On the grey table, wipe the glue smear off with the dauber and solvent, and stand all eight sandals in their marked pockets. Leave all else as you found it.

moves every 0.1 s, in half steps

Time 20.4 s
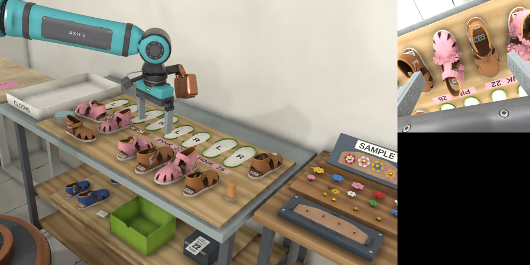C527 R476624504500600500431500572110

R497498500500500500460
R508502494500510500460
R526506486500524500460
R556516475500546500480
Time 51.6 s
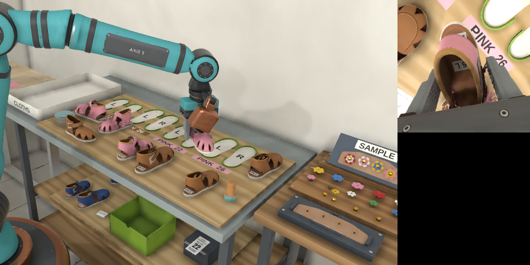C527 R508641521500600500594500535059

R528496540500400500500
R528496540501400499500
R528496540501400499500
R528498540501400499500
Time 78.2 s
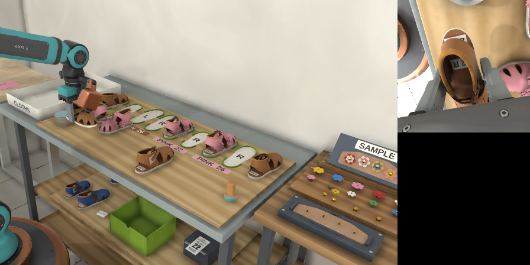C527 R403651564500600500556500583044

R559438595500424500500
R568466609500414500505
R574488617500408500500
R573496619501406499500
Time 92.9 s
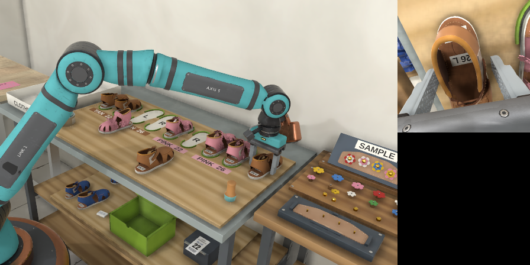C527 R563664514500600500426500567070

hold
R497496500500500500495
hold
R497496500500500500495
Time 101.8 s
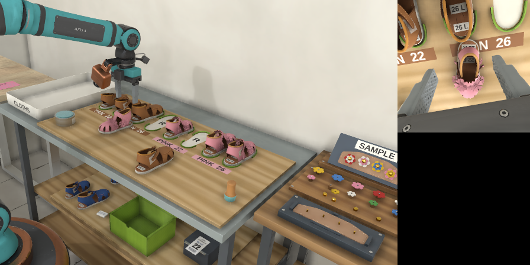C527 R443640589500600500580500441074

R497498497500468500500
R497500497500446500500
R497500497500432500500
R496500496500422500500
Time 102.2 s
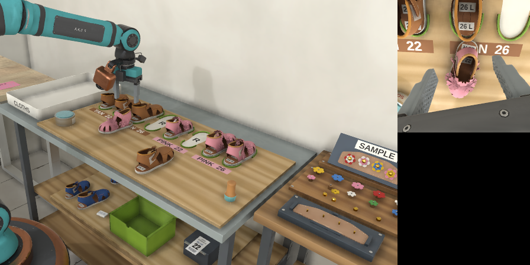C527 R443641589500600500594500465074

R497500494500418500500
R497500494500416500500
R497502494500416500500
R496500496500416500500
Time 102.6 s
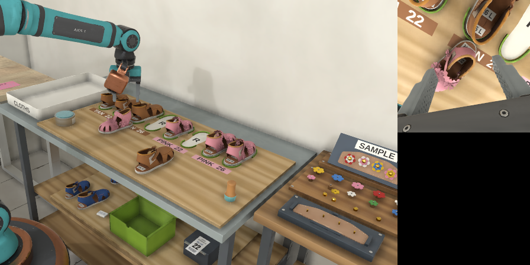C527 R442641588500600500599500516074

R496500496500418500500
R496500496500418500500
R497502494501416499500
R497502494501416499500
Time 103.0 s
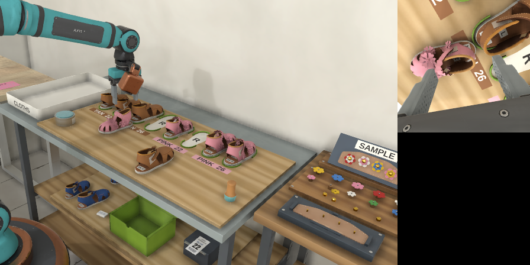C527 R442642588499600500578500563074

R495500493501416499500
R494500495499418499500
R496500496500416500500
R496502496500416500500
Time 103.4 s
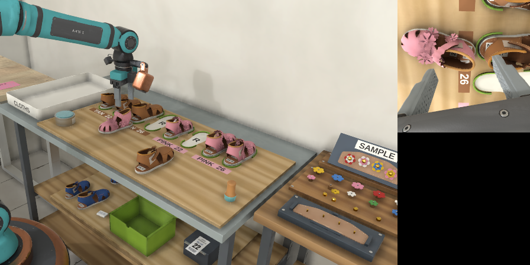C527 R441642587500600500542500591074

R497502494500416500500
R497500494500418500500
R497500494501418499500
R496500496501418499500
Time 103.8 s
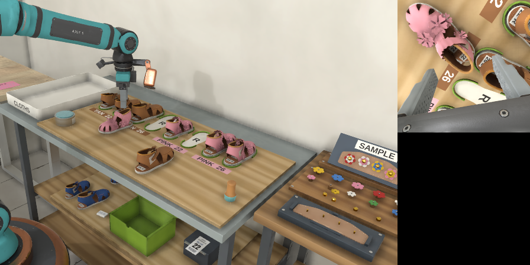C527 R441643586500600500485500599074

R496500496501416499500
R496500496500416500500
R497502494500416500500
R497502494500418500500
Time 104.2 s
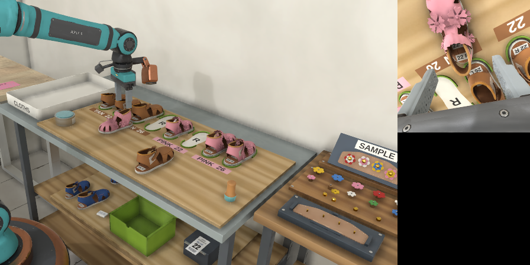C527 R441643586500600500443500582074

R497502494500418500500
R496502496500416500500
R496502496500416500500
R496502496500416500500
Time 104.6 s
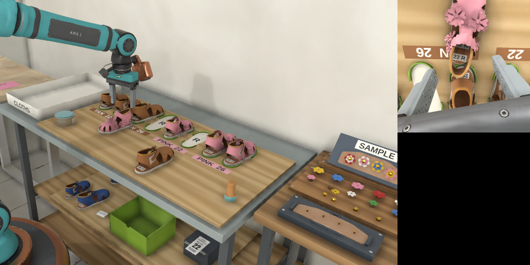C527 R440644585500600500407500537074

R497502494500418500500
R497502494500416500500
R497502494500416500500
R497502494500416500500
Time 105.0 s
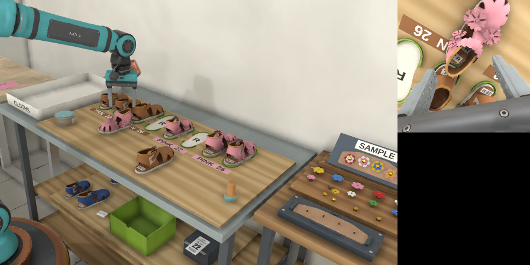C527 R440645584500600500401500485074

R496502496500418500500
R496502496500418500500
R496504496500416500500
R497504494500416500500
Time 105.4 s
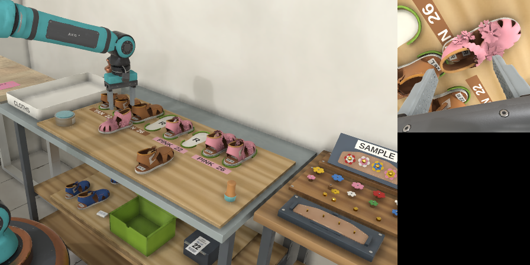C527 R439646584501600500421500438074

R497504494500416500500
R497504494500418500500
R496504496499420501500
R496506496499426501500
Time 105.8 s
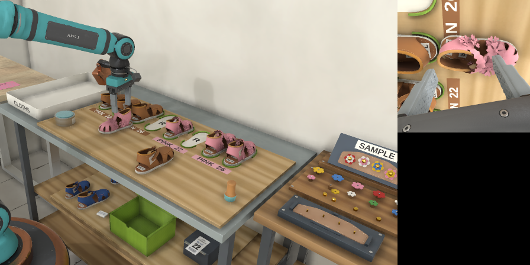C527 R439647583500600500462500407074

R497506497500432500500
R498506496500436500500
R498504496500436500500
R497506494500436500500
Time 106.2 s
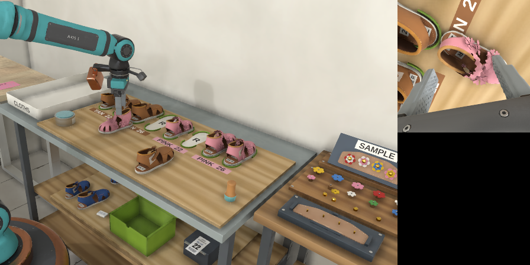C527 R438648582500600500503500400074

R496508496500436500500
R496510496500436500500
R497518497500438500500
R497538497500452500500
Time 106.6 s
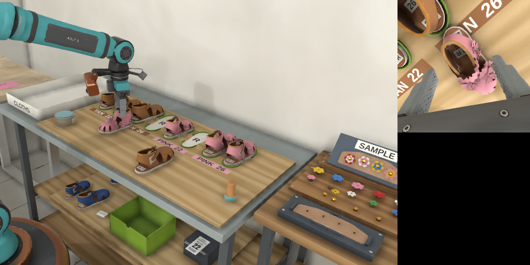C527 R438650582500600500542500409074

R497560497500468500500
R499568499
R499562499
R499538499
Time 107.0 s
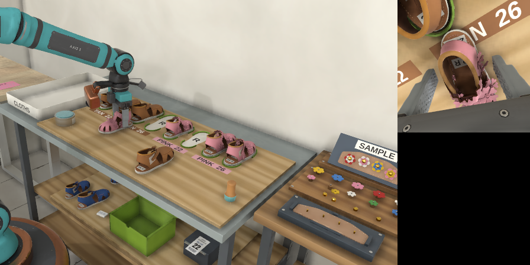C527 R438662582500600500555500416074

R499516499500500500495
hold
hold
R499498499500500500495
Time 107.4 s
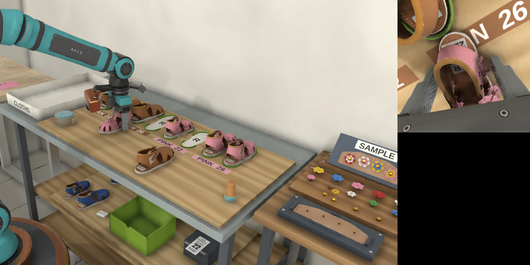C527 R438664582500600500555500416069

hold
R499498499500500500495
hold
R499496499500500500495
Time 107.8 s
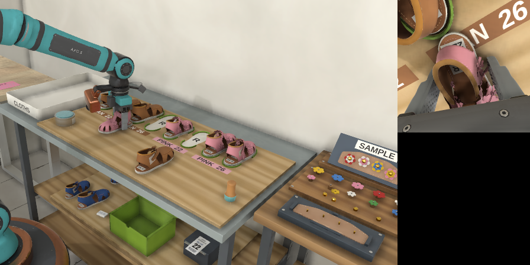C527 R438664582500600500555500416060

hold
R499496499501500499495
hold
R499498499500500500495
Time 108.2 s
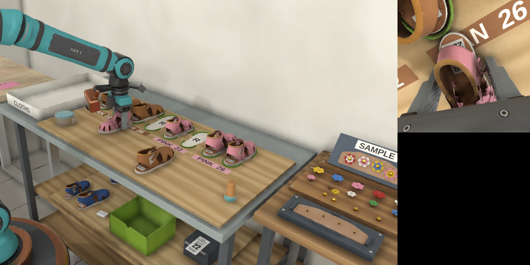C527 R438664582500600500555500416057

hold
R500498500500500500495
R500494500
R499476499500500500505
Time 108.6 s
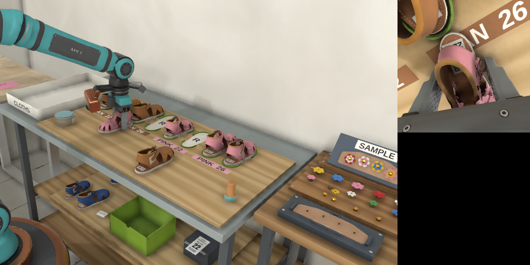C527 R438664582500600500555500416054

R501454499500502500500
R511420494500514500505
R524398489500532500500
R547398481500560500500
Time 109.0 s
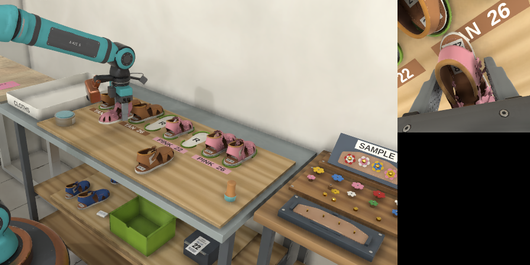C527 R439655581500600500551500414054

R567420475500584500500
R581450471500600500500
R585472470500604500500
R585486470499606499500
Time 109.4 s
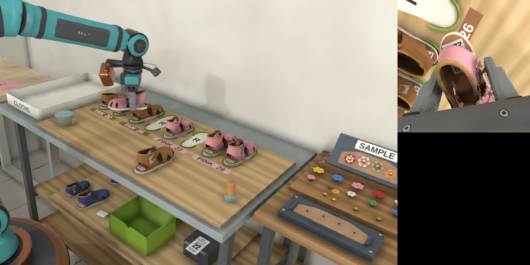C527 R453641577499600500493500400054

R582494470499606499500
R582498470499604499500
R582498470501604499500
R584498471501604499500
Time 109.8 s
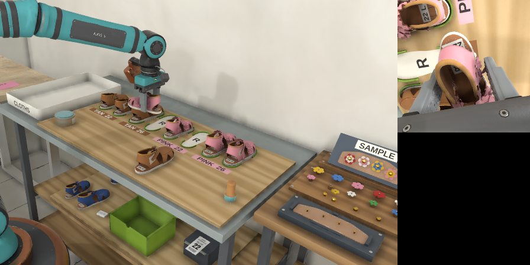C527 R468641571499600500434500425054

R584498471501606499500
R584498471499604499500
R582498470499604499500
R582498470499604499500
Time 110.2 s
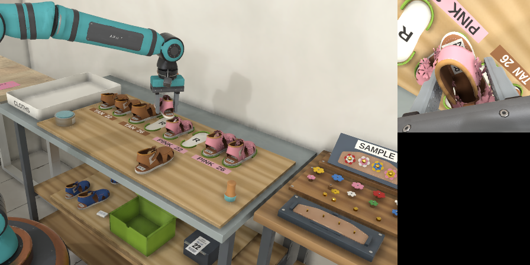C527 R483641566500600500402500481054

R582500470500606500500
R582510470500606500500
R581524471499602499500
R570554475499590499500
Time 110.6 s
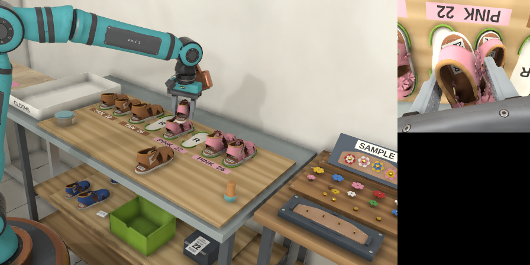C527 R499643561499600500411499545054

R556578481499572499500
R533584487500546497500
R514568494500522497500
R501538499
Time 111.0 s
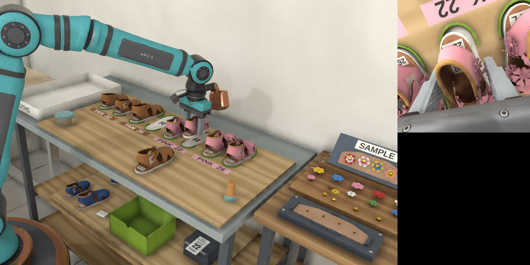C527 R507656558499600500430500572054

hold
R497500500500500500500
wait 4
R496496502
hold
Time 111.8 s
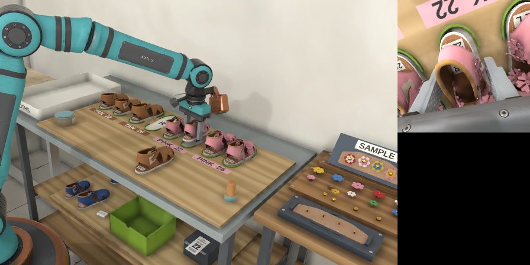C527 R507659558500600500431500573054

hold
hold
R499506501
R499514501
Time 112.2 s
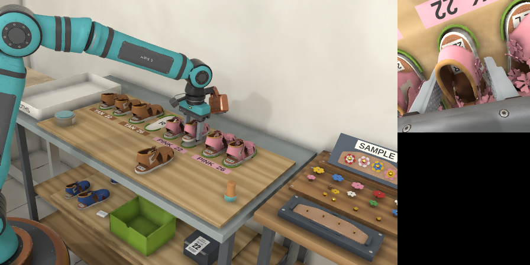C527 R506660558500600500431500573054

R499522501
R499522501
R497516500
R497508500
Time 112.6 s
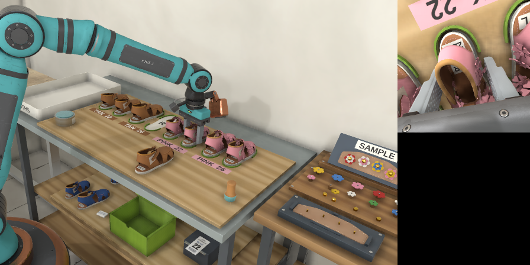C527 R506664558500600500431500573054

R497502500
R497500500500498500514
hold
hold
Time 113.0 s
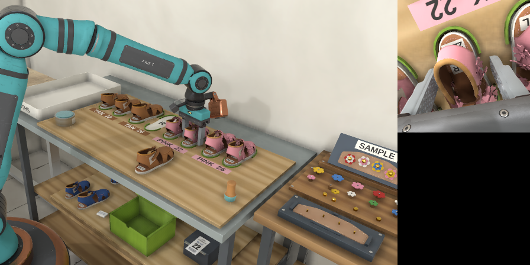C527 R506664558500600500431500572068

hold
R497494500
R497478500
R497458500
R494426495
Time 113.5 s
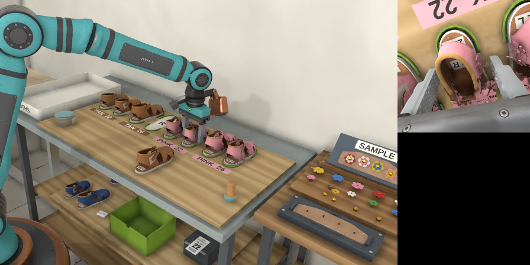C527 R506661558500600500431500572068

R487404485500500500503
R469396460501498499500
R449406437500494500500
R430434411500492500500
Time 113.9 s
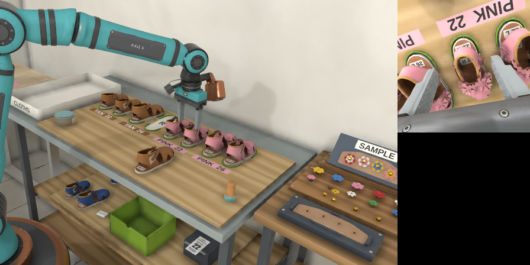C527 R501643551500600500429500571071

R420462398500490500500
R414486390500490500500
R412494389500490500500
R412498389497490500500
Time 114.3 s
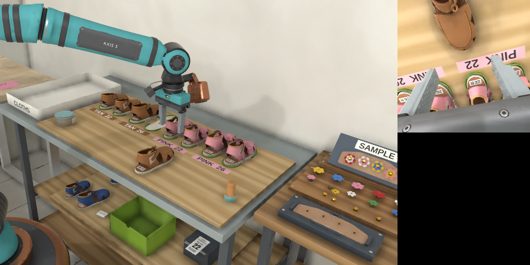C527 R486640531500600501425499566071

R412498389497490500500
R417498396497490500500
R424496405500490500500
R439498425500492500500
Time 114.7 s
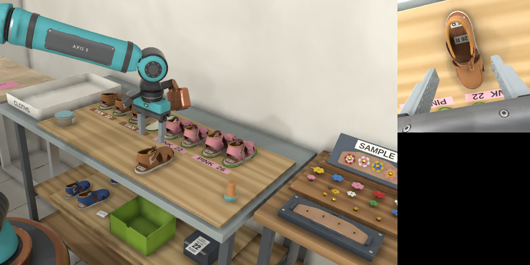C527 R471640513500600501421500561071

R455498445
R475498468499498501500
hold
hold
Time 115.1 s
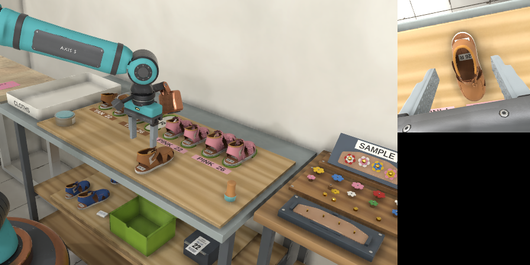C527 R467640508500600500420500560071

hold
hold
R503512508
R512530517500502500500
R521554530500504500500
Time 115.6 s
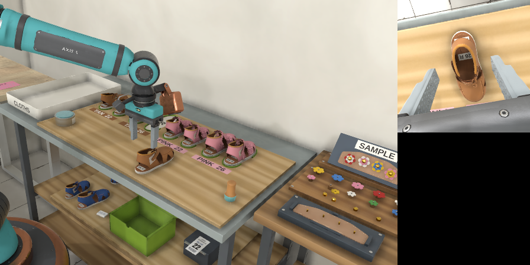C527 R468643509500600500420500560071

R525570534
R522580532500504500500
R517580523
R508570512
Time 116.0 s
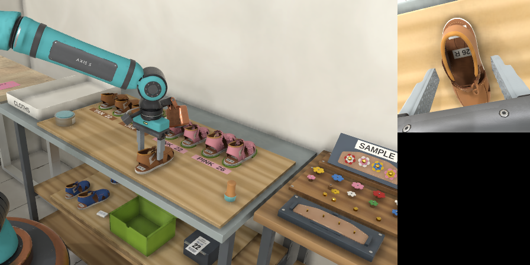C527 R473656514499600500422499562071

R502554507
R499532501
R497512500500500497495
hold
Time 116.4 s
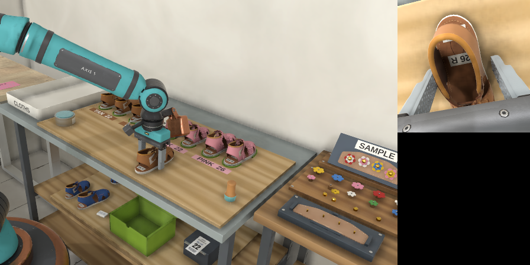C527 R473664515499600500422500562067

R497498500501500499495
hold
R500498500500500500495
hold
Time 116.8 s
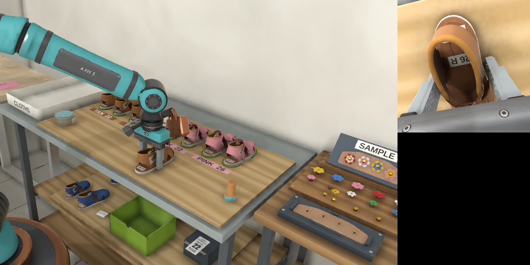C527 R473664515500600501422500562057

R497496500500500500495
hold
R497494500500500500495
R497476500
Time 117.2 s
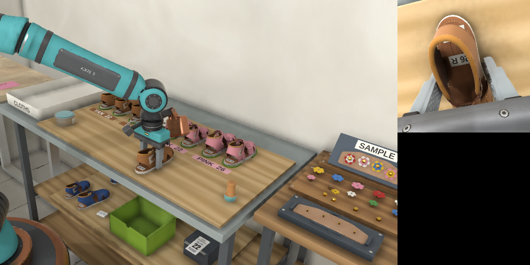C527 R473664515500600500422500562053

R499452501500500500495
R498418511
R498394531500500500495
R497394568
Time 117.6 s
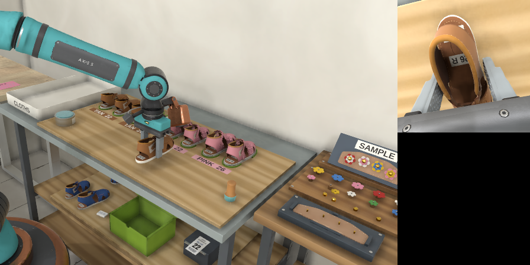C527 R473652517500600500422500562050

R499414605500502500505
R500448633
R500476647500502500505
R499492654
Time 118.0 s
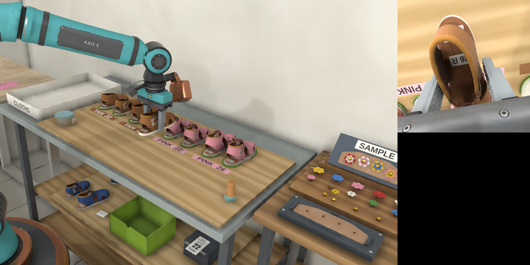C527 R473641538500600499422500563049

R499498657
R499500657
R499500654503502500500
R500508653
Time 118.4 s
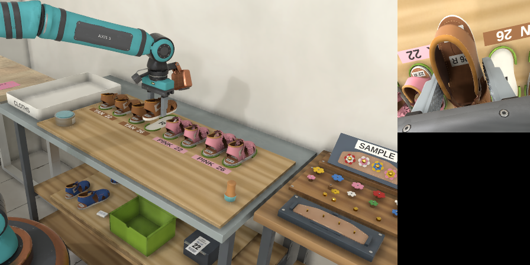C527 R474641566500600499423500563049

R499522646
R499554622
R499582589
R499590548
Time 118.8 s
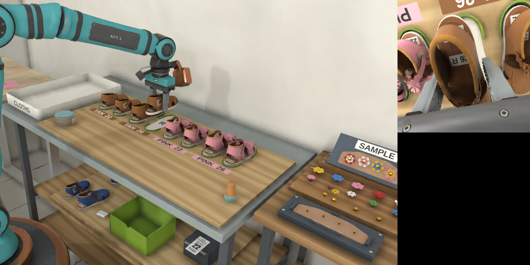C527 R474646587500600499423500564049

R499574521
R499542504
hold
hold
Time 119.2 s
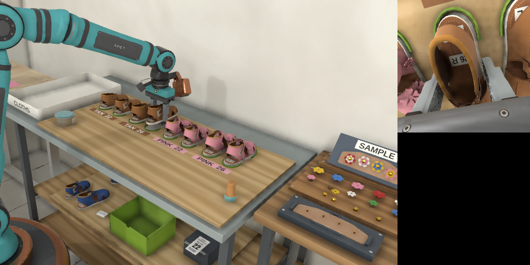C527 R474659591500600500423500564049

hold
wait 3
R500498497
hold
hold
